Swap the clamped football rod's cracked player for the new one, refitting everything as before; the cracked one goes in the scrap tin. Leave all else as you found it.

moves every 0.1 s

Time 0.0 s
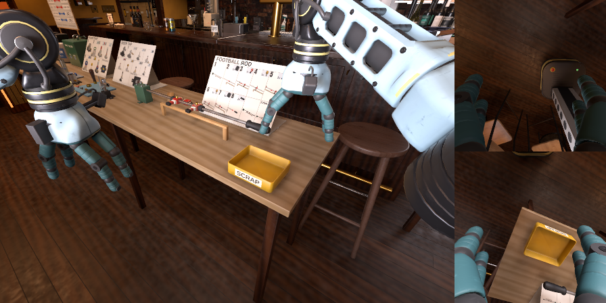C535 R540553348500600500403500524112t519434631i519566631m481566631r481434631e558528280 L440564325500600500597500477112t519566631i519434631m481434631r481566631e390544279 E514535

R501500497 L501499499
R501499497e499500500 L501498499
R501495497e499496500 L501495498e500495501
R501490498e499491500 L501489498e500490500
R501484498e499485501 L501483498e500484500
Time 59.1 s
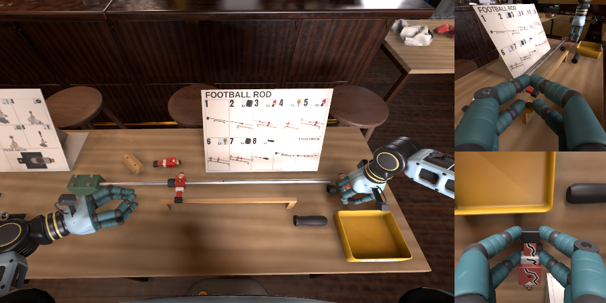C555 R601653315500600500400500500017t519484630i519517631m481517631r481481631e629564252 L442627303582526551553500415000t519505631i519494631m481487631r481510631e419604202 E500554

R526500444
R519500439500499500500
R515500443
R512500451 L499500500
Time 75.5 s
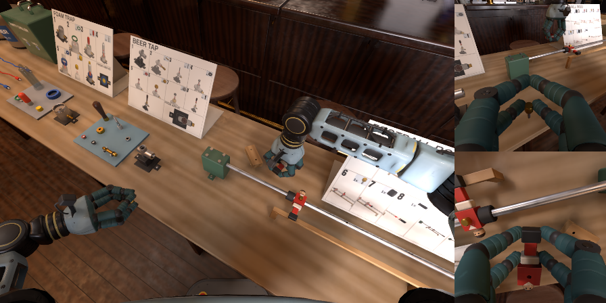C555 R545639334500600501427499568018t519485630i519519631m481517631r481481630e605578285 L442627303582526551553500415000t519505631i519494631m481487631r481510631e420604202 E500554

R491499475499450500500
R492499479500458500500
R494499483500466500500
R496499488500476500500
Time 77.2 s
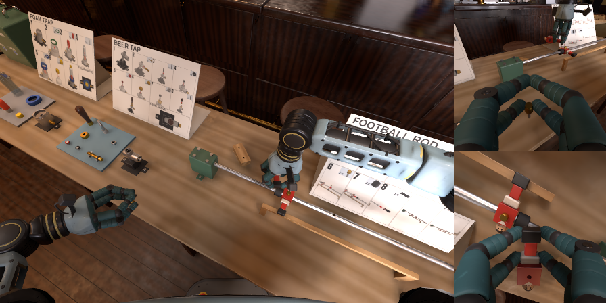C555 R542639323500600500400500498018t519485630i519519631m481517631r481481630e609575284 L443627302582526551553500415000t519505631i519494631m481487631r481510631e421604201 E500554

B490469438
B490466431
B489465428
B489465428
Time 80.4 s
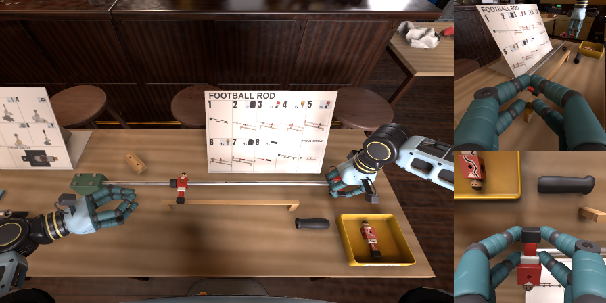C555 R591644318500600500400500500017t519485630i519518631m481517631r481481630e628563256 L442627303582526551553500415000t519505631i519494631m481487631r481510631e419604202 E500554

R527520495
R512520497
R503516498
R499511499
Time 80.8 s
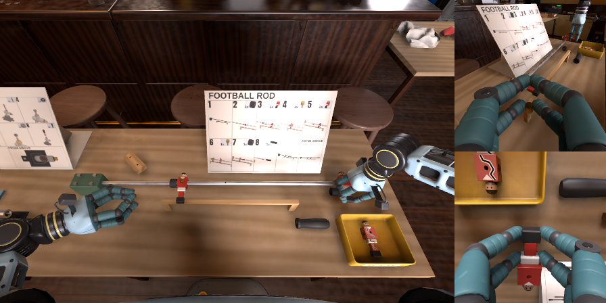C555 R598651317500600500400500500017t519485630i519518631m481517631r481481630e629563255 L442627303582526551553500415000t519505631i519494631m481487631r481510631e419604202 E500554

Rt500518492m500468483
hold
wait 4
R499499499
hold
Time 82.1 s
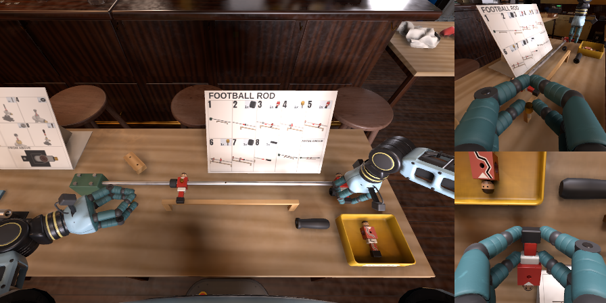C555 R597652317500600499400500497017t519484630i519518631m481517631r481481630e628564256 L442627303582526551553500415000t519505631i519494631m481487631r481510631e419604202 E500554

R491500500
R487500500
R484500499500499500500
R482499499
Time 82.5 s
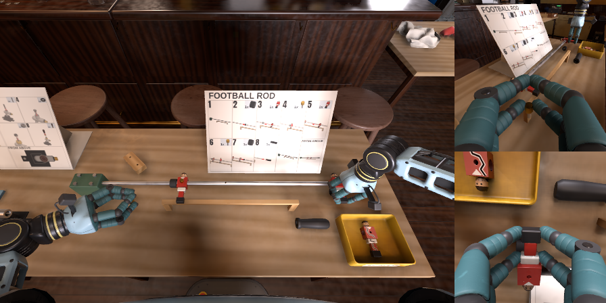C555 R593653317500600499400500493017t519484630i519518631m481517631r481481630e628566257 L442627303582526551553500415000t519505631i519494631m481487631r481510631e419604202 E500554

R477499499e496503510
R469499499
R455499499
R443499499
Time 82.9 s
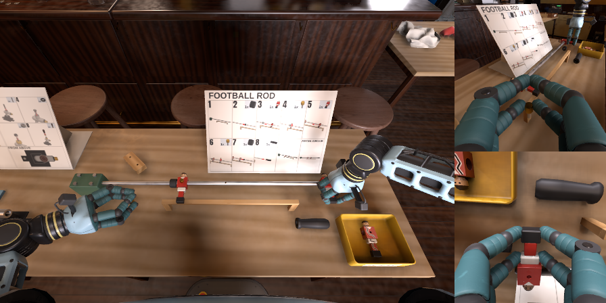C555 R583653317500600499400500493017t519484631i519518631m481517631r481481630e626568261 L442627303582526551553500415000t519505631i519494631m481487631r481510631e419604202 E500554

R435499500
R431499499
R430499499500500501500
R430499499
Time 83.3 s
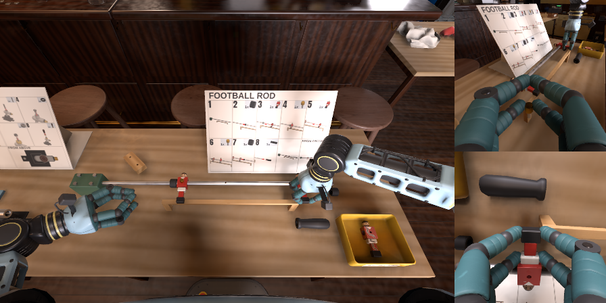C555 R562653317501600498400501493017t519484631i519518631m481517631r481481630e618575271 L442627303582526551553500415000t519505631i519494631m481487631r481510631e420604202 E500554

R430499499e462520535
R430499499e457518535
R430499499
R430499499
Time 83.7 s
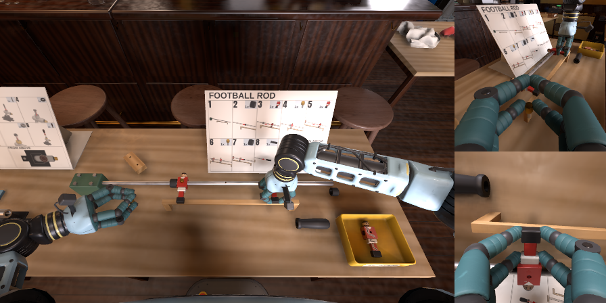C555 R538652317500600498400500493017t519484631i519518631m481517631r481481631e604582283 L442627303582526551553500415000t519505631i519494631m481487631r481510631e420604202 E500554

R430499499
R432499499
R439500499502500500500
R449500499
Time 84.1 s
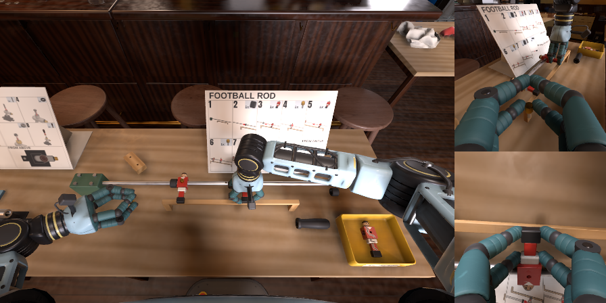C555 R516653317501600498400501493017t519484631i519518631m481517631r481481631e586587291 L442627303582526551553500415000t519505631i519494631m481487631r481510631e420604202 E500554

R463500499503501501500
R474499499
R483499499
R490500499
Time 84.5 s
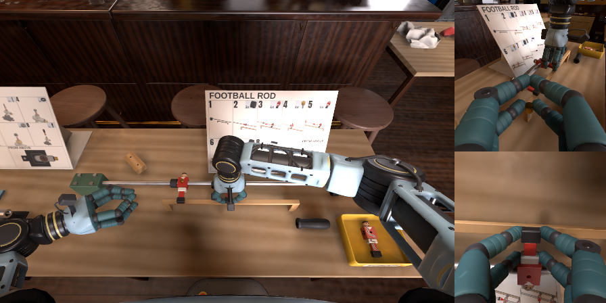C555 R505653317500600501400500494017t519484631i519518631m481517631r481481631e577588293 L442627303582526551553500415000t519505631i519494631m481487631r481510631e420604202 E500554

R495500499
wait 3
Rt499514495i501476489m501475488r501523490
Rt500505498i500491497m500491497r500508497
Rt500499500i500501500m500501500r500499500
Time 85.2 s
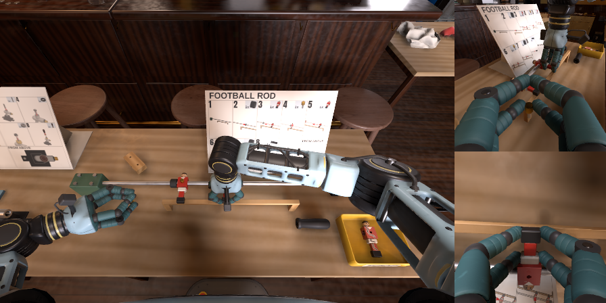C555 R503653317500600501400500494018t519484631i519518631m481517631r481481631e576588293 L442627303582526551553500415000t519505631i519494631m481487631r481510631e420604202 E500554

Rt500497500i500503500m500503500r500497500
Rt500495500i500505500m500505500r500495500
R501500499t500483500i500515500m500515499r500484500
Rt500481500i500518500r500487500
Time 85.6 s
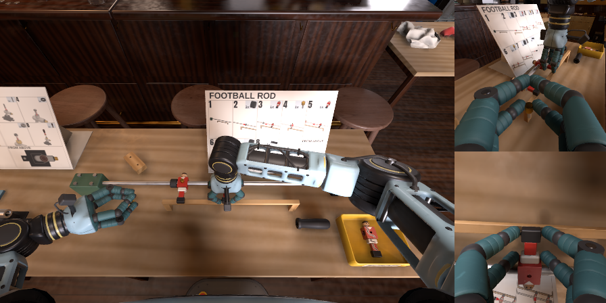C555 R503653317500600501400500494029t519478631i519524631m481523631r481475631e576588293 L442627303582526551553500415000t519505631i519494631m481487631r481510631e420604202 E500554

Rt500481500i500518500m500510500r500492501
Rt500488499i500507500r500498500
Ri500499500
R501498499t500502500i500494500m500495500r500505499 L502499499
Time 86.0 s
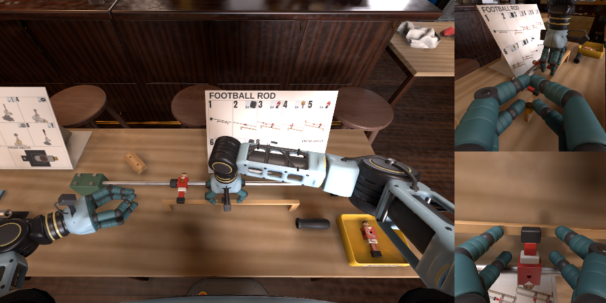C555 R503653317500600501400500494062t519459630i519538631m481533631r481467631e576588293 L442627303582526551553500415000t519505631i519494631m481487631r481510631e420604202 E500554

R501492499t500514500i500483498m500483497r500516497 L507500501
R502484499t500523497i500472493m500472492r500528492 L515502504
R506473500500498500500t500524495i500470491m500472490r500528490 L528504510
R512468500500495500500t500496501i500508501m500513502r500488502 L541506516
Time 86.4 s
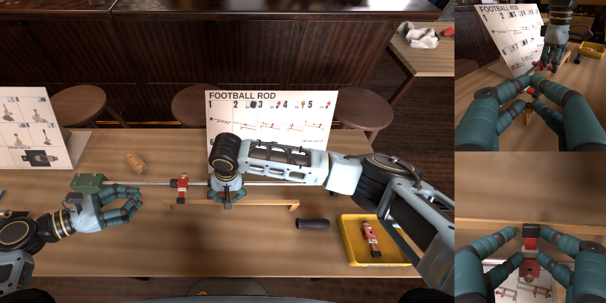C555 R504648317500600501400500493019t519479628i519514627m481511626r481489626e577587293 L447628304582526551553500415000t519505631i519494631m481487631r481510631e421605202 E500554

R528474502500488499500 L551507520
R543486504500481499500e538483497 L558507522500501500500
R557496505500476500500 L560508523
R564501506500473500500i500505501 L562508523
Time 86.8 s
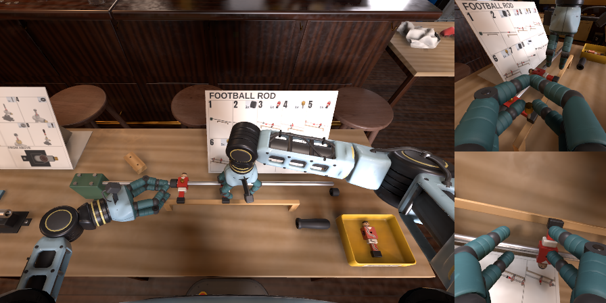C555 R516642318500600502403500476047t519467631i519531630m481531631r481469631e588582293 L464630312583526550552500415000t519505631i519494631m481487631r481510631e425610208 E500554

R566502506499472500500 L562509523
R567502506499471499500 L561509523
R567502505499471499500 L560509523500501501500
R566502506500471499500 L558508522
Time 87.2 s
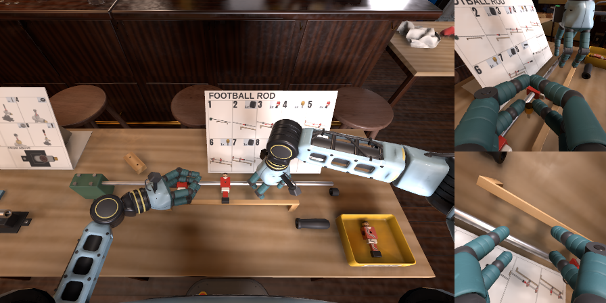C555 R537643320499600501416500445050t519467631i519533631m481533631r481468631e605576285 L484634320583526550552500414000t519505631i519494631m481487631r481510631e431615216 E500554

R566503505500471499500 L550508519
R566503506500471499500 L541507515
R566503505500471499500 L530505510
R566502506500471500500 L521503507e516503509
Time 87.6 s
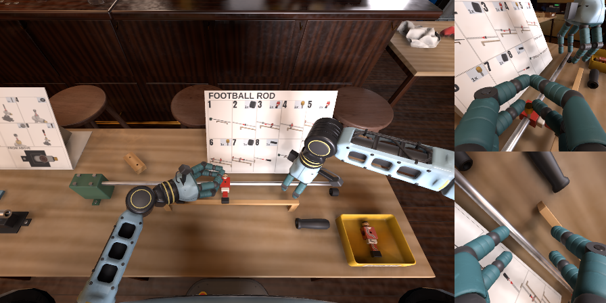C555 R559644323499600501439500421050t519467631i519533631m481533631r481468631e617571275 L499636326583526549551500414000t519505631i519494631m481487631r481510631e437618224 E500554

R566502506500471500500 L513502504e512502506
R566502506500471499500 L509502503
R565502506501471499500
R562502506501472499500
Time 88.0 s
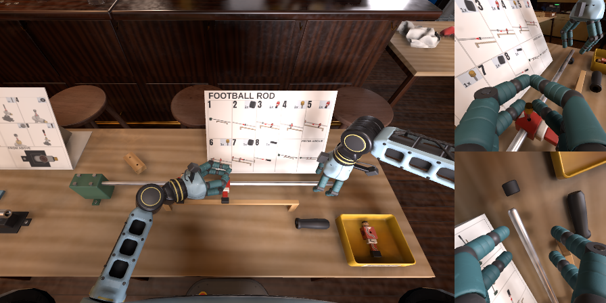C555 R581645325499600500468500405050t519467631i519533631m481533631r481468631e624566266 L503637328583527549551500414000t519505631i519494631m481487631r481510631e440619226 E500554

R555501505501475499500
R545501503500480499500
R532500502500485499500
R522500502500490499500
